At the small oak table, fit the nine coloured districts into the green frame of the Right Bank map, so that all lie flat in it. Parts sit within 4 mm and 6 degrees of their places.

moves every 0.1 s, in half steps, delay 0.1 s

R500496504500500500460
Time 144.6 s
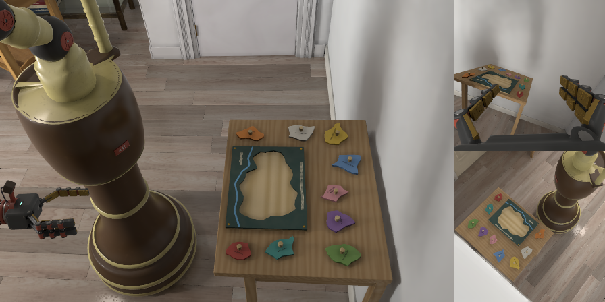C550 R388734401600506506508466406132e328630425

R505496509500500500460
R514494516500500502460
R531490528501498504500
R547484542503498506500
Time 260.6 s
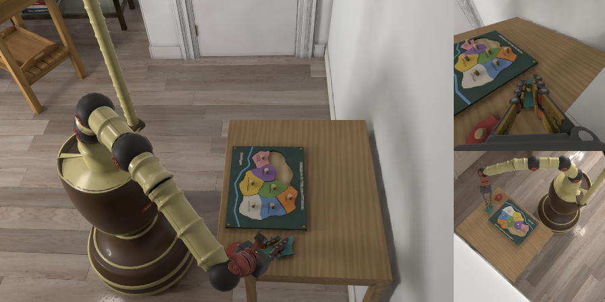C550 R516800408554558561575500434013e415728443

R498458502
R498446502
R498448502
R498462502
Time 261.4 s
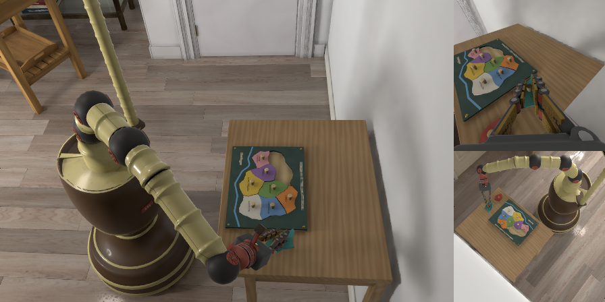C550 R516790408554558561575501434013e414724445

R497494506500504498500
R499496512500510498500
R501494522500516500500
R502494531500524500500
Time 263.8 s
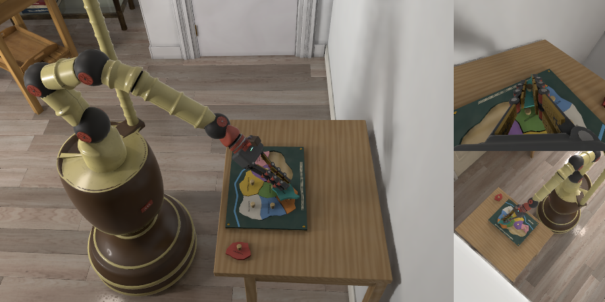C550 R523789458570555454444501417013e382706509

R504494547500540498500
R504494549500540498500
R502494549500538500500
R502496549500538500500
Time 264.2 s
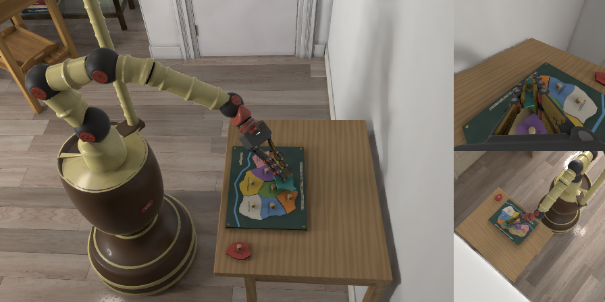C550 R524789468555555437424502436013e391708514

R502498547500540500500
R503508545498538500500
R502522536498530500500
R499530524498520498500
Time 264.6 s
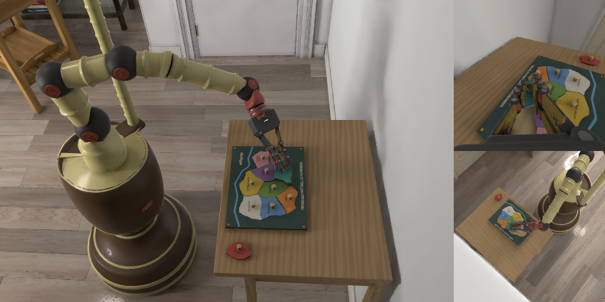C550 R525792478535555424409502459013e403712519

R499524510500510498500
R498512504
R498502500
hold
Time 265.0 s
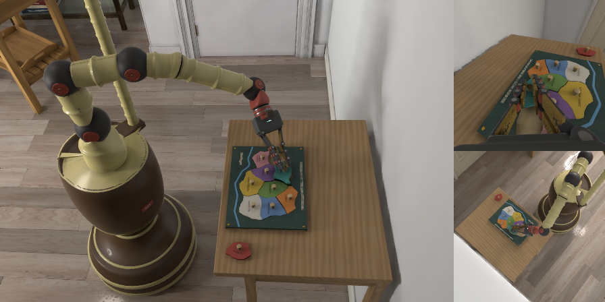C550 R525795479534554423408502461013e407715520

hold
Re518490500
Re518490502
hold
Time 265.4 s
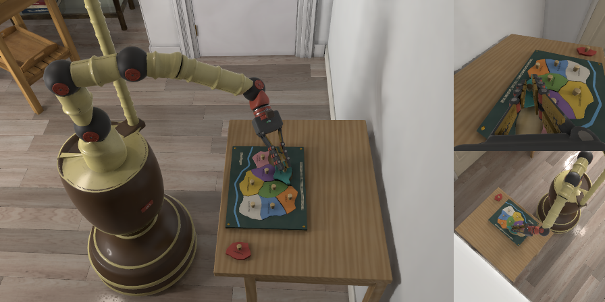C550 R525795479534554423408502461013e407714520

hold
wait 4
R496496498
hold
hold
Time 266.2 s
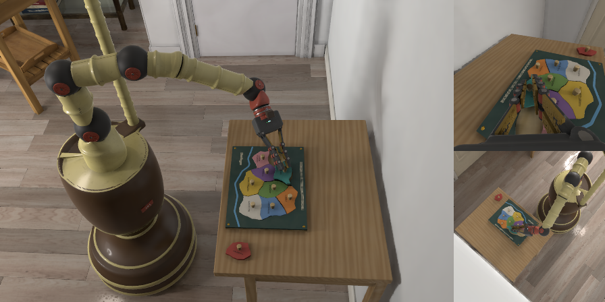C550 R525795479534554423408502461013e407713520

hold
R498498500
R500502502502500498500
R502504502
R502506502502500498500
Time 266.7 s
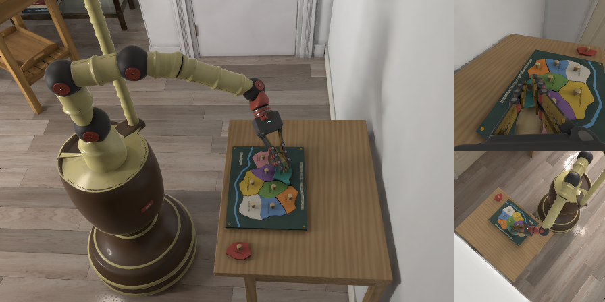C550 R526796479534555424408503461013e408714520

R500504500
R498504500
R496504500
R496504500
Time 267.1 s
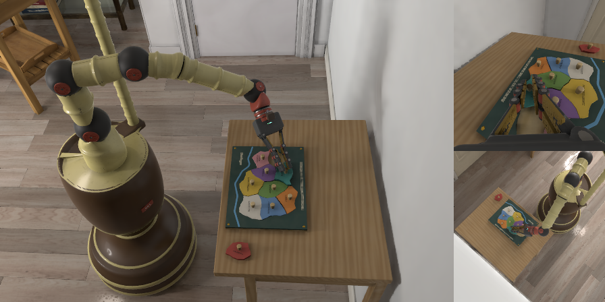C550 R526798479534555424408504461013e408714520

R498502500
R498502500
hold
R498500498
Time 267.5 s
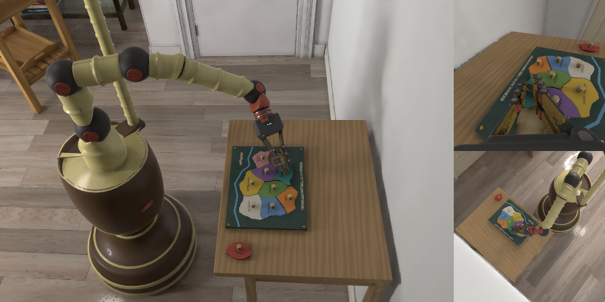C550 R526799479534555424408504461013e409715520

R498500500
R498502500500498500500
hold
hold
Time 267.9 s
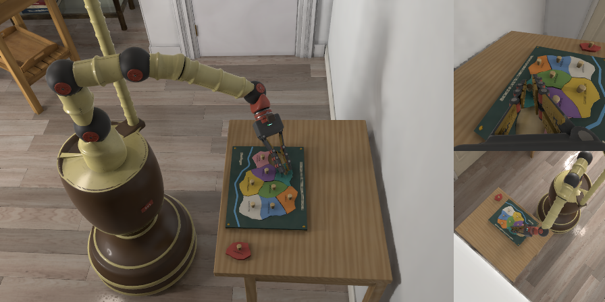C550 R526799479535555424408503460013e409715520

hold
R498500500500500498515
hold
hold
hold
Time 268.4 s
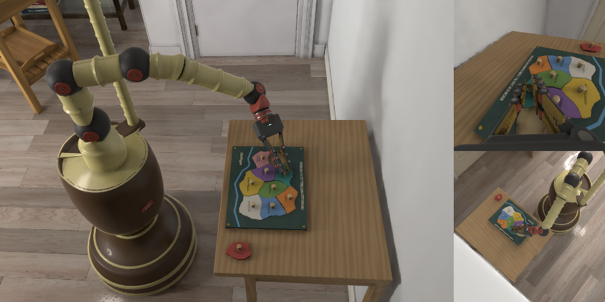C550 R526799479535555424408503460013e409715520

hold
hold
R496494500
hold
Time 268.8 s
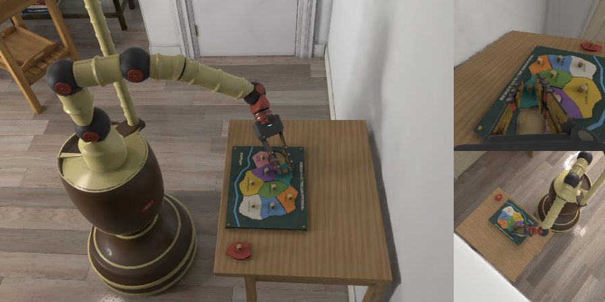C550 R526800479535555424408504460028e409715520

hold
hold
R498484500
R496472498
R491452489502496500500
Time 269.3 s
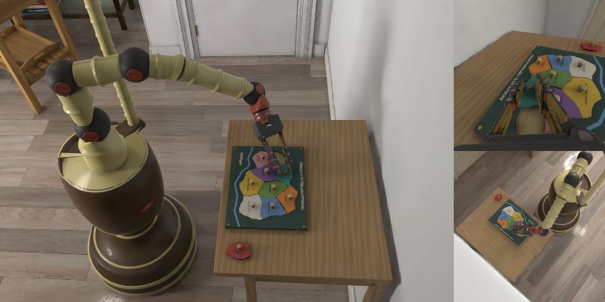C550 R526799479535555424408504460028e408714520

R481444475502488500540
R466450449500478500540
R453472428500468502540
R448486415500464502540e412466463
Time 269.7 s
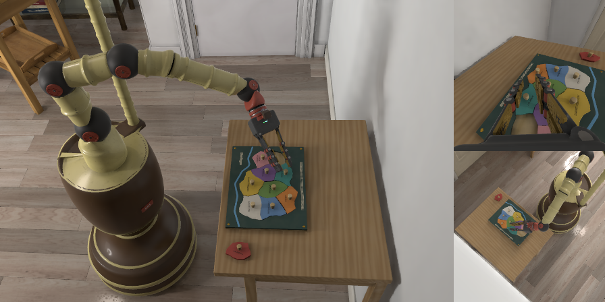C550 R521789470545555430415504448029e394707515

R446494413500462502540
R444498414500460502540
R442502414500460502540
R442496414500462502500
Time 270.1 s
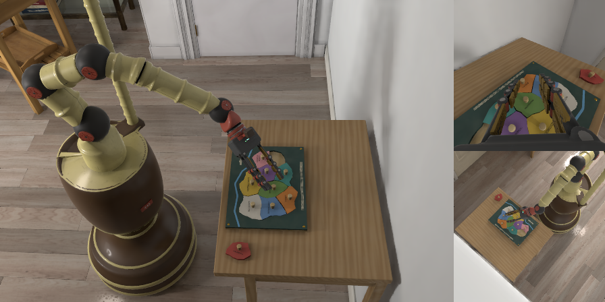C550 R510789452563556445433503426060e376702510

R442496414500462502500
R444496414500462502500
R442498414500462504500
R444498414500462504500
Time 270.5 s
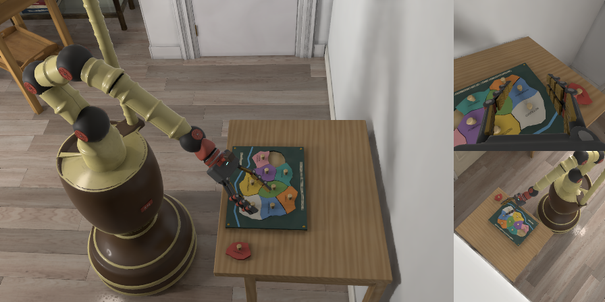C550 R498789435574557464456501410082e369700507

R444498414501460504500
R444500414501462504500
R446502417500464504500
R454510434500470502500
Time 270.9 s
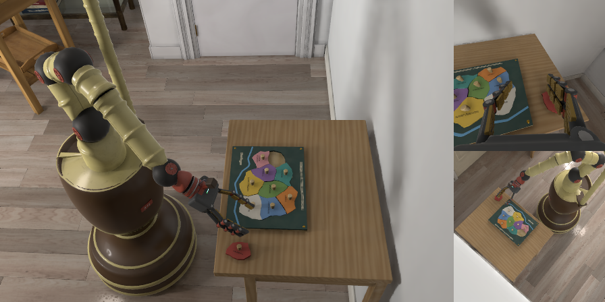C550 R487790417579559486482500402082e372698496

R466512451500478502500
R479514473500488502500
R491508489500494500500
R496502500
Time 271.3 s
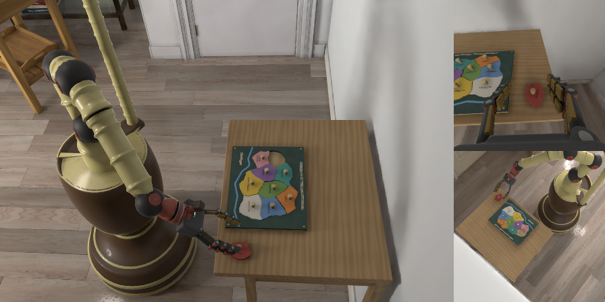C550 R482792410580560495493500400082e375700488

hold
hold
hold
hold
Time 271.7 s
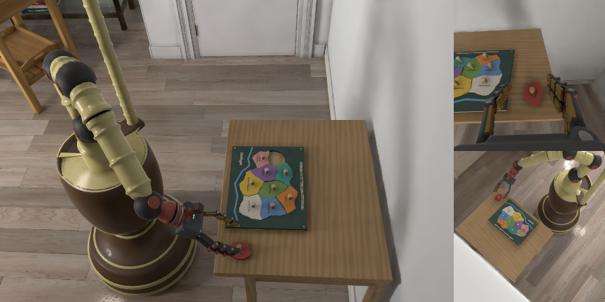C550 R482793410580560495494500400082e375700488

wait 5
R500496502
hold
hold
R498498500
R498498500500500500460
R500504498500500500460
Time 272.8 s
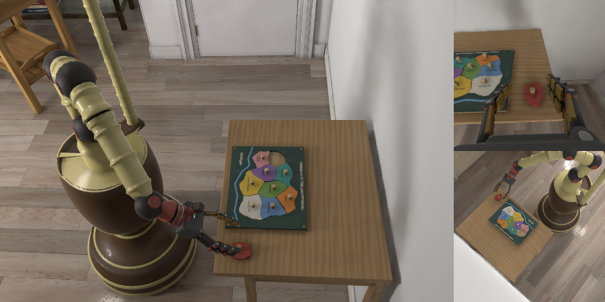C550 R482793410580560495494500400082e375700488

R502510496500500500460
R504520497e510518487
R505526495
R502528496500502500460
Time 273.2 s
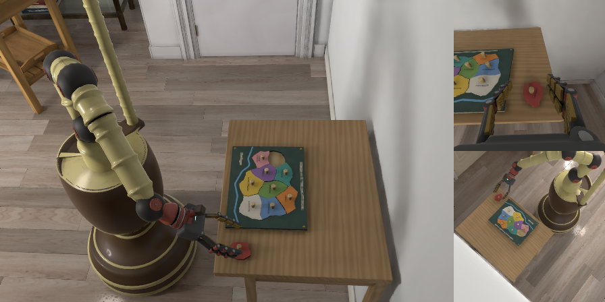C550 R483796409580560495494500400077e376703486

R502520496498502498460
R500516500500500500463
R498510502500500500500
hold
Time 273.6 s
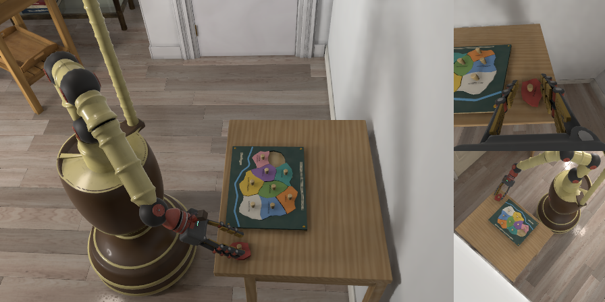C550 R484801409580560495494500400043e378704484

hold
hold
R498496500500500500471
hold
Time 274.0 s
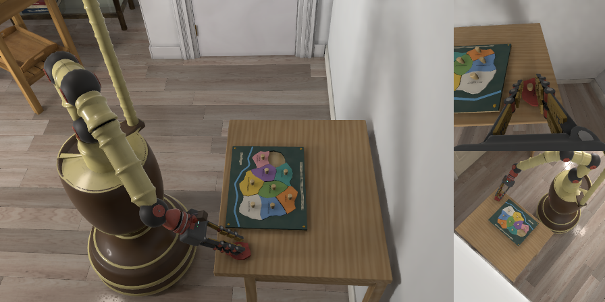C550 R484801409580560495493500400025e377704485

hold
hold
hold
hold
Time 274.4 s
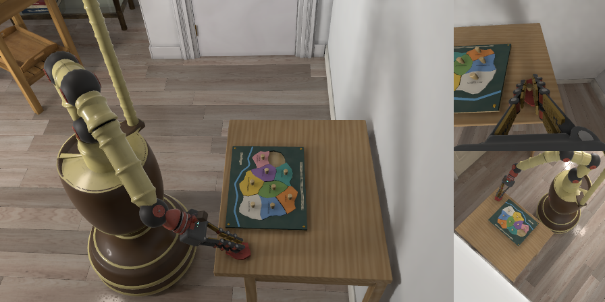C550 R484801409580560495493500400014e377704484

hold
hold
hold
hold
R500488502
